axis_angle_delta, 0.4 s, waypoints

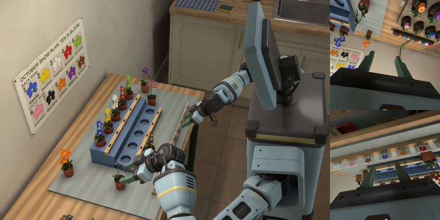R 406 -253 924, 65 0 -76, -1 100 -1, 53. L 491 287 1131, 75 5 -66, -7 100 0, 59. Base. Camera 155 993 2124, 20 -72 -66, -96 -29 2

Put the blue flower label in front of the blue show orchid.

right position: -0.3 0.0 -1.0; rotation: -0.11 0.09 -0.99 0.4
left position: 0.0 0.0 0.0
base: 0.0 0.0 0.0
